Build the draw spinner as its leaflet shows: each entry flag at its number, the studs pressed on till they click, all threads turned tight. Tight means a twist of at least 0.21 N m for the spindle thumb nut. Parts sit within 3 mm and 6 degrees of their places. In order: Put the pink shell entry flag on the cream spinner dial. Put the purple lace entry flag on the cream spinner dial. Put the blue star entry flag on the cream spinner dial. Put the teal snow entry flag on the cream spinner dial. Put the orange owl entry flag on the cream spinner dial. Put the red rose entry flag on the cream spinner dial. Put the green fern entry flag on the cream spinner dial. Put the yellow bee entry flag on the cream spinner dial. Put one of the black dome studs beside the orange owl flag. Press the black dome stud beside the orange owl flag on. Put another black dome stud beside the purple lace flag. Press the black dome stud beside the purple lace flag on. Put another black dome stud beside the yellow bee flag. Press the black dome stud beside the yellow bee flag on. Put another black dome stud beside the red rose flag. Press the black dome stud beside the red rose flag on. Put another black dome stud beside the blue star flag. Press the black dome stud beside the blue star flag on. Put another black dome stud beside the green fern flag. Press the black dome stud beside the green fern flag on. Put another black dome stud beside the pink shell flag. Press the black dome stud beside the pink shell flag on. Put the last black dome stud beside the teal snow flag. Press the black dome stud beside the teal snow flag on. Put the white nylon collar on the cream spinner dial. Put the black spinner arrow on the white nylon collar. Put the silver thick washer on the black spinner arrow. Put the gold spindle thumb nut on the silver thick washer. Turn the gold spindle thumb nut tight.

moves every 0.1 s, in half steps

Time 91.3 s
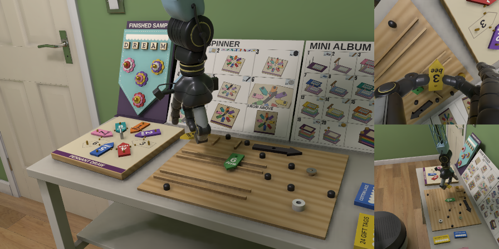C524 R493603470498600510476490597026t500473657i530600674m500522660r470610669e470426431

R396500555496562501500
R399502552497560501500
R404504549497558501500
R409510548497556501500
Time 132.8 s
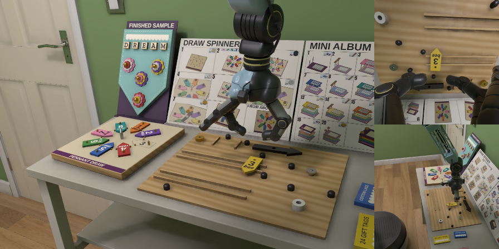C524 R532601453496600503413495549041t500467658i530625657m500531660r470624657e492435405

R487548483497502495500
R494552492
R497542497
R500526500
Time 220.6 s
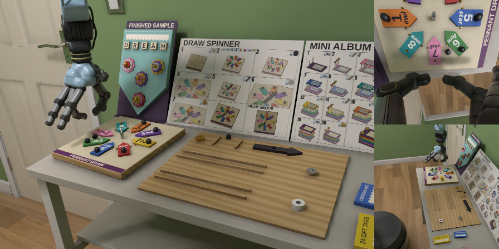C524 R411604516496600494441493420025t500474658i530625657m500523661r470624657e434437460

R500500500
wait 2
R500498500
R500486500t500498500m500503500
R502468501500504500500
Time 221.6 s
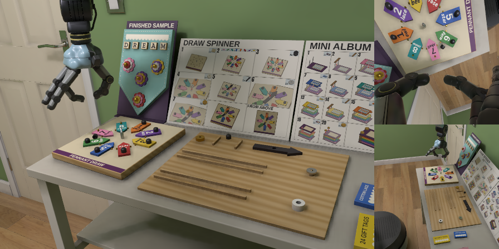C524 R414589518494600497415494447029t500473658i530625657m500525661r470624657e433425457

R517492514497580501500
R515498511497568501500
R510498507500548500500
R507498504502530501500
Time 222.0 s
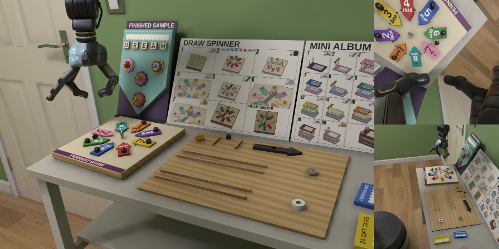C524 R416589520493600499401493490030t500473658i530625657m500525661r470624657e430423458

R504500501500514500500
hold
hold
hold
hold
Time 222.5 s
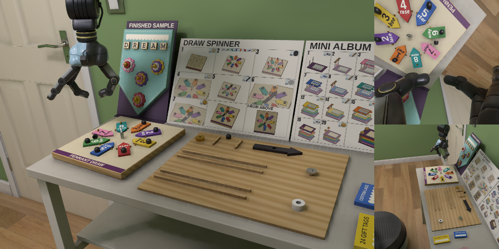C524 R417589520493600499400493494030t500473658i530625657m500525661r470624657e429423458

hold
hold
R503486499500502500500
R510470495500504500500
R529458482500514500500
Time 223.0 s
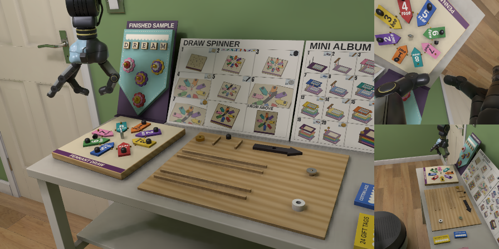C524 R418586520493600500400493495030t500473658i530625657m500525661r470624657e430420457

R548458467500524500500
R567468461500532500500
R577484456500536500500
R580496452500540500500
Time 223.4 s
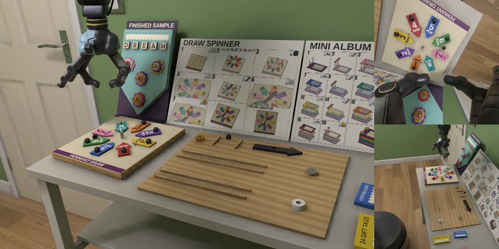C524 R431579512493600501402493517030t500473658i530625657m500526661r470624657e436411450

R578498454500538500500
R570500458500534500500
R560500463500530500500
R544500474500522500500
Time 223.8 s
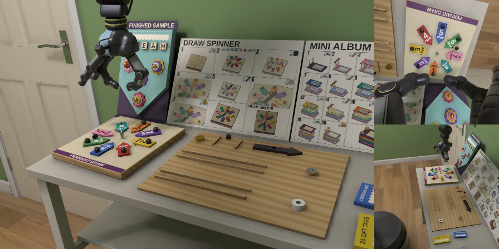C524 R446579504494600503410493542030t500473658i530625657m500526661r470624657e443409445

R528500484500512500500
R513500494498506499500
hold
R497498501500500500500
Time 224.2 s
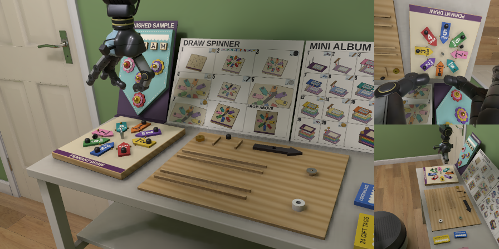C524 R450579502494600503412493548030t500473658i530625657m500526661r470624657e445408444

hold
hold
hold
R500500500
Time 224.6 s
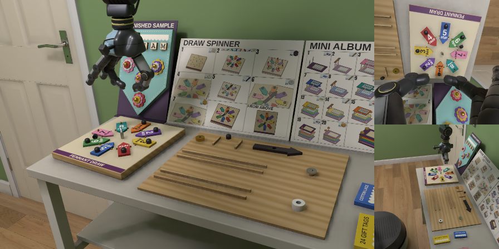C524 R450579502494600503412493548030t500473658i530625657m500526661r470624657e445408444

hold
hold
R491508503t500502499m500498499
R477520505t500503499i500496504m500496498r500496504
R457536509t500502499i500500501m500499499r500501500
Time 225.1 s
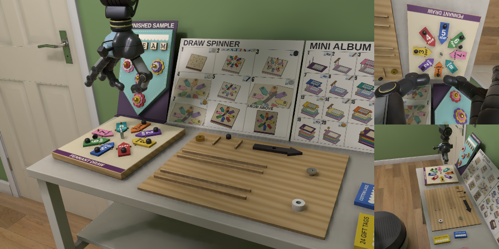C524 R448581502494600503412493548027t500474658i530624657m500524660r470624658e444410445

R439550514t500502499i500497503m500498499r500497503
R420564519t500501500i500496503r500497503
R411572522t500501500i500495504r500495504
R417568517t500501500i500497502m500499500r500496503
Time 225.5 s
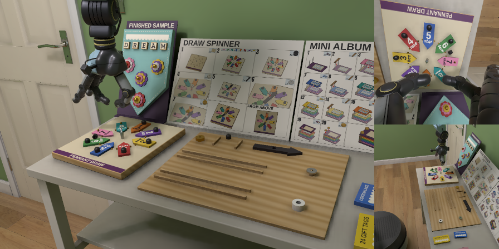C524 R434592505494600503412493548024t500475657i530619662m500522659r470621660e434419455

R430558515t500500501i500505495m500501501r500505496
R453540510i500507494m500501501
R471526505t500499500
R487512502i500506495
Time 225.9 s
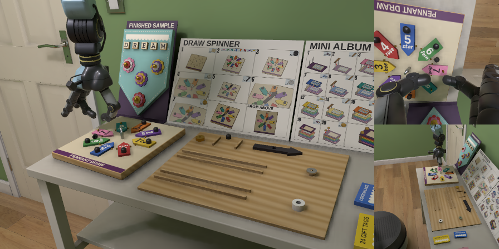C524 R420604508494600503412493548024t500475658i530616664m500523660r470624658e425427461

hold
Ri500504497
Ri500505496
Ri500505496
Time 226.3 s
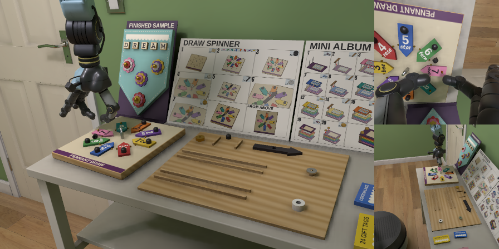C524 R420604508494600503412493548025t500475658i530620661m500523660r470624657e425428461

Ri500505496
hold
hold
R500500500500506500500
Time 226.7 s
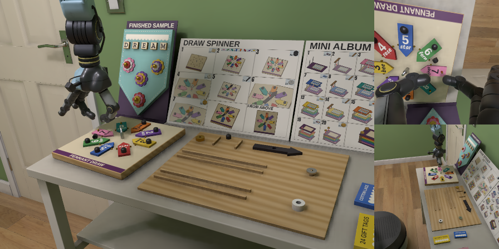C524 R420604508494600503413493548025t500475658i530623659m500523660r470624657e425428461

R498500499502512501500i500502498
R499500497503520499500
R499500497505530497500
R497500497505538497500
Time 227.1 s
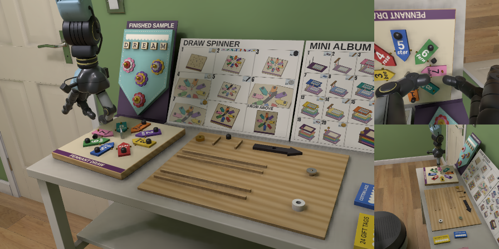C524 R420604508496600507423492563025t500475658i530623659m500523660r470624657e422427462

R497500497505542497500i500503497
R497500497505544497500
R497502497504544495500
R495502496504544495500
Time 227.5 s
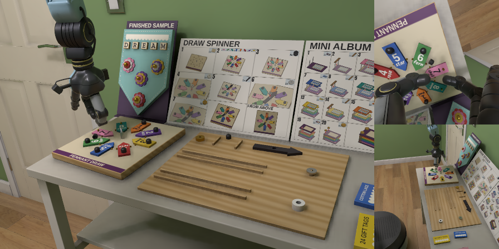C524 R419604507501599511448492585025t500475658i530622659m500523660r470624657e413425464

R495502496504544495500
R497500497504544495500
R497500497502544494500
R496502499502544492500
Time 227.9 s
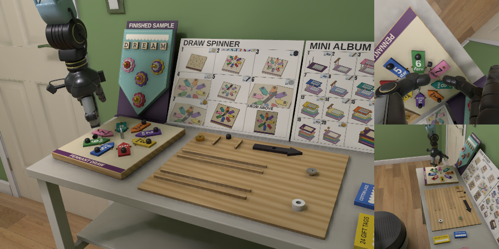C524 R419605507509599511479491597025t500475658i530622659m500523660r470624657e401425467

R494502498502544492500
R495502496502544492500
R497502497500544494500
R496502499500544494500
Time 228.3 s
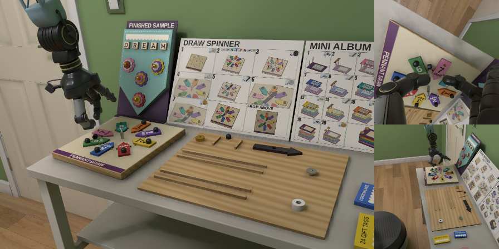C524 R418605506517598508512490599025t500475658i530622659m500523660r470624657e385427469

R496500501500544494500
R494502498498544493500e403534502
R496502499498542493500
R496502501498542493500
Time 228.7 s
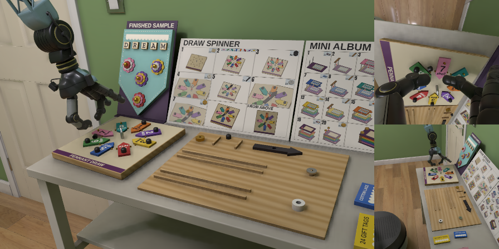C524 R418605506523597501543489590025t500475658i530622659m500523660r470624657e366433469

R498502499496544492500
R497502497496544492500
R496502499496544492500
R498504499496544494500
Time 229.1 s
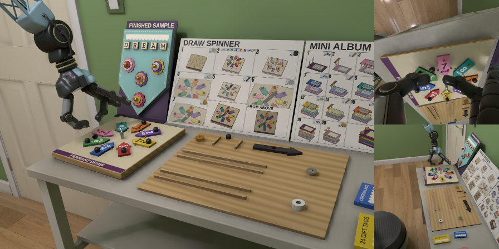C524 R417606505526596490570488570025t500475658i530622659m500523660r470624657e351443467

R499504497496544494500
R499504497495544496500
R498506499495542496500
R500506500495542496500
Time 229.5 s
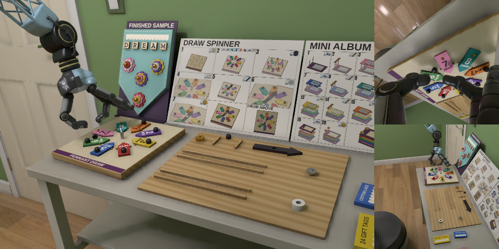C524 R417607505524595478589488544025t500475658i530622659m500523660r470624657e346452467

R500506500495544496500
R500508500494540498500
R501510498496534499500
R503510499498524499500e510528503
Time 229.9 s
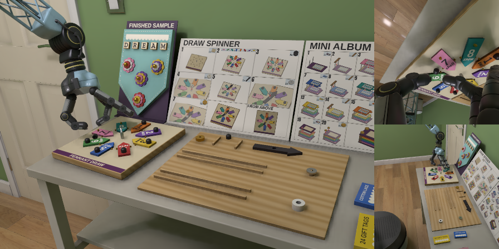C524 R416609504518593469598487518025t500475658i530622659m500523660r470624657e348460468

R500508500498514499500
R498506499498506499500
hold
hold
hold
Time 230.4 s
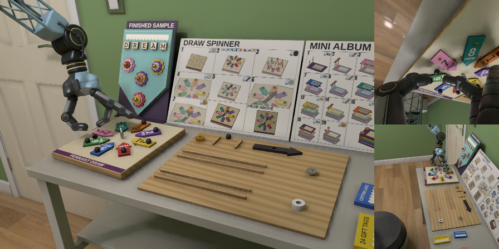C524 R416609504517593467598487514025t500475658i530622659m500523660r470624657e348463468

hold
hold
hold
R504508495
R507518492
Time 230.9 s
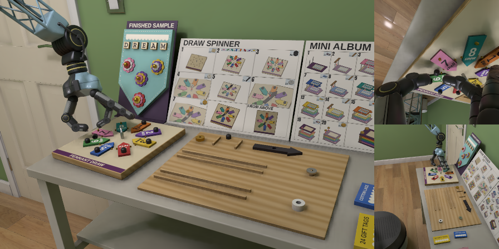C524 R417611504517593467598487514025t500475658i530622659m500523660r470624657e349463468

R509522492
R507522492t500502500i500502498m500499500
R502518492t500501500
R502514494t500502499i500500499m500497499r500497502
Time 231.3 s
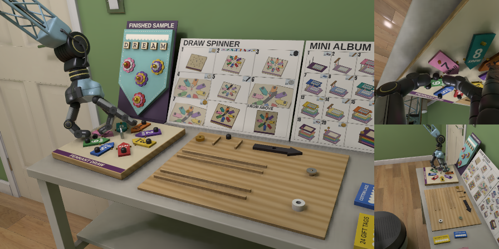C524 R418615502517593467598487514023t500476657i530621660m500522660r470624657e350466468

Rt500501500i500503497m500499500r500500499
Rt500500501r500501499
Rt500501500i500503497m500498500r500499502
R500500500t500501500i500505496m500499500r500501499
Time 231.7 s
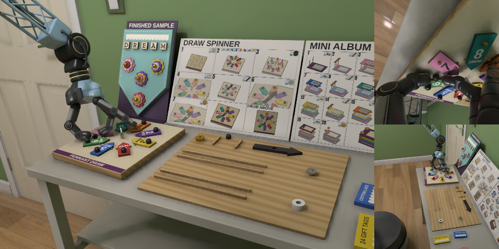C524 R418615502517593467598487514021t500476658i530619662m500520660r470624658e350467468

Rt500504500m500496500
Rt500505500m500496500
Rm500496500
Rt500504500m500496500
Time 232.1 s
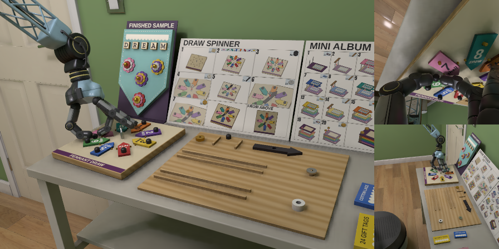C524 R418616502517593467598487514012t500481658i530623659m500516659r470619662e350467468

Rt500503500m500496500
Rt500504500m500496501
Rt500500499m500499499
Ri500499501m500498499r500502498
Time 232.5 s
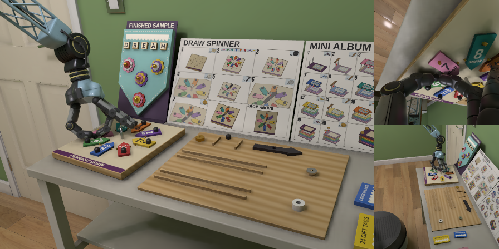C524 R418615502517593467598487514009t500482658i530623659m500515660r470619662e350467468

Rt500502499i500497503m500496498r500501500
Ri500496503r500499500
Ri500496503m500497499r500499500
Ri500497503r500496503
